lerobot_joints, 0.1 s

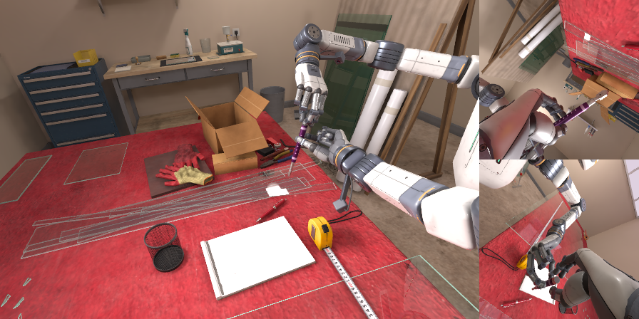R joints 100 3 -77 50 130 -83 -86, 463 115 297, 17 29 -94, -66 75 11, 23, tips 15 28 124, 23 65 126, 6 66 125, -10 40 66, -21 39 60. L joints 103 80 -126 133 113 16 -146, 463 133 245, 98 -17 13, 12 94 33, 10, tips 14 -34 124, 24 -59 125, 6 -59 125, -10 -43 56, -22 -42 51. Torso joints 552. Camera 266 737 579, 48 -70 -53, -85 -51 -9
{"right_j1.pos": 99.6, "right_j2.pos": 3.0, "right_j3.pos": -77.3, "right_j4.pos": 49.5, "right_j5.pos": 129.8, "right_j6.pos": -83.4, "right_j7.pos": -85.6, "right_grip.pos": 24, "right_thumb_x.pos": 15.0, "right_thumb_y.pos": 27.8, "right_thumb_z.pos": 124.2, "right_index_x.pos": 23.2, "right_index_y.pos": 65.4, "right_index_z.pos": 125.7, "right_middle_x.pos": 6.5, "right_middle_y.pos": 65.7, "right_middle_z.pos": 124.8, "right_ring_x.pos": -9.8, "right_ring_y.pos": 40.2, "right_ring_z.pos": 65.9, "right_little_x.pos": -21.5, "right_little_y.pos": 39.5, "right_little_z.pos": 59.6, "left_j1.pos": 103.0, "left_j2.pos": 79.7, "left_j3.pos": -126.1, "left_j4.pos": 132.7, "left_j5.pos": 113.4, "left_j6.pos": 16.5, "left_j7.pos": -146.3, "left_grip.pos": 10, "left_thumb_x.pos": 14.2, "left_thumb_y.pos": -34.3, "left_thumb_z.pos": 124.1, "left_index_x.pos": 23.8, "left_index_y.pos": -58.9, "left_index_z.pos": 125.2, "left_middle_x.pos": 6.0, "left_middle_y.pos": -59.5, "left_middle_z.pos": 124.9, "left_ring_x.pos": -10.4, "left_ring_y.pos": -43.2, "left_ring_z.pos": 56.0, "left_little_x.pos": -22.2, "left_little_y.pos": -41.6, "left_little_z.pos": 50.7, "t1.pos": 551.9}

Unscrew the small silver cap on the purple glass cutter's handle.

{"right_j1.pos": 97.9, "right_j2.pos": 11.0, "right_j3.pos": -77.5, "right_j4.pos": 63.7, "right_j5.pos": 127.7, "right_j6.pos": -71.2, "right_j7.pos": -70.3, "right_grip.pos": 24, "right_thumb_x.pos": 15.1, "right_thumb_y.pos": 27.8, "right_thumb_z.pos": 124.2, "right_index_x.pos": 23.1, "right_index_y.pos": 65.4, "right_index_z.pos": 125.6, "right_middle_x.pos": 6.5, "right_middle_y.pos": 66.2, "right_middle_z.pos": 124.8, "right_ring_x.pos": -9.9, "right_ring_y.pos": 40.1, "right_ring_z.pos": 65.8, "right_little_x.pos": -21.3, "right_little_y.pos": 39.5, "right_little_z.pos": 59.8, "left_j1.pos": 103.2, "left_j2.pos": 79.5, "left_j3.pos": -126.5, "left_j4.pos": 133.1, "left_j5.pos": 114.8, "left_j6.pos": 17.0, "left_j7.pos": -147.8, "left_grip.pos": 0, "left_thumb_x.pos": 15.4, "left_thumb_y.pos": -50.2, "left_thumb_z.pos": 119.0, "left_index_x.pos": 21.9, "left_index_y.pos": -50.9, "left_index_z.pos": 123.0, "left_middle_x.pos": 5.6, "left_middle_y.pos": -51.6, "left_middle_z.pos": 121.8, "left_ring_x.pos": -10.5, "left_ring_y.pos": -43.5, "left_ring_z.pos": 55.9, "left_little_x.pos": -21.7, "left_little_y.pos": -41.7, "left_little_z.pos": 51.0, "t1.pos": 551.9}
